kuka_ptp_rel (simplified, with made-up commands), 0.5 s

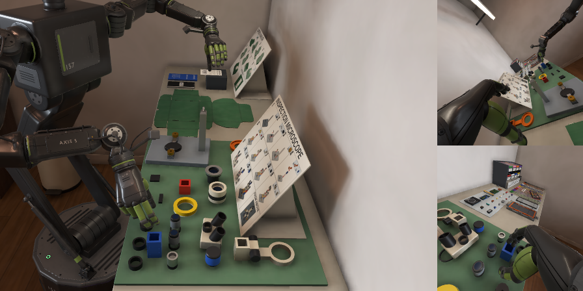R joints 54 47 -70 104 23 -80 116, 558 -245 117, 31 24 -92, 62 -79 0, 52, tips 15 13 124, 24 80 125, 7 80 125, -10 40 66, -22 39 59. L joints 74 107 -87 100 164 -55 -91, 358 430 275, 32 -38 -87, -55 67 -50, 96, tips 15 12 123, 21 -106 124, 4 -106 125, -13 -107 122, -28 -104 102. Torso joints 439. Base. Camera 998 -788 778, -37 76 -54, 88 47 6

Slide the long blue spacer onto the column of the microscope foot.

R: PTP_REL {A1 -2.48, A2 1.09, A3 1.12, A4 -4.27, A5 -2.59, A6 4.86, A7 4.51}
R: GRIP(51.8)
L: PTP_REL {A1 -0.01, A2 0.03, A3 0.08, A4 0.03, A5 -0.03, A6 -0.01, A7 0.08}
